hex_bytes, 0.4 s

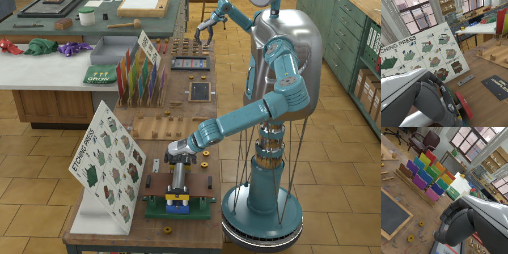R 76 739 2055, 0 100 0, -100 0 4, 27, tips 14 26 124, 21 68 125, 4 68 125. L -37 840 1113, 1 94 35, 100 0 -4, 60, tips 15 4 125, 15 -98 126, 6 -44 72. Base. Camera 949, 0 53 85, 100 0 0

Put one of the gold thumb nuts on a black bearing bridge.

800800800800800800B6F8008008008008008008008008008208007AC80080080060580080080080080080080080780D800800800
